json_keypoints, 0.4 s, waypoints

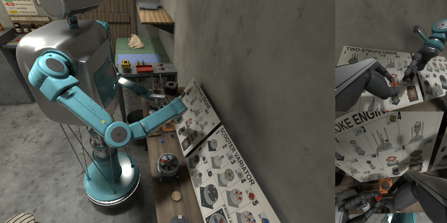R 449 -10 180, -53 70 -48, 60 -8 -79, 8, tips 16 30 125, 16 64 126, 6 43 74. L 426 37 161, 46 -71 -54, -88 -28 -38, 6, tips 15 -32 125, 16 -60 126, 7 -44 66. Base. Camera 445 -732 836, -1 75 -66, 100 6 6
{"right": {"points": [512.9, -94.2, 237.4, 440.2, -9.3, 191.4, 457.2, -11.6, 169.0], "thumb": [15.8, 30.4, 124.8], "index": [15.5, 63.8, 125.8], "middle": [6.4, 43.4, 74.4]}, "left": {"points": [371.5, 122.1, 225.1, 414.7, 33.2, 156.0, 437.4, 40.4, 165.8], "thumb": [15.3, -31.5, 124.6], "index": [15.7, -60.3, 125.5], "middle": [6.6, -44.2, 65.9]}, "base": [0.0, 0.0, 0.000]}

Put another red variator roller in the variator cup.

{"right": {"points": [502.2, -97.6, 222.4, 442.2, 0.6, 185.6, 455.6, -5.1, 160.2], "thumb": [15.9, 29.6, 124.8], "index": [14.6, 63.6, 125.7], "middle": [6.3, 43.5, 74.6]}, "left": {"points": [371.4, 122.1, 225.1, 417.1, 33.9, 157.1, 434.8, 39.5, 164.7], "thumb": [15.8, -37.1, 123.4], "index": [16.5, -54.8, 124.9], "middle": [6.6, -44.2, 66.1]}, "base": [0.0, -0.2, 0.000]}
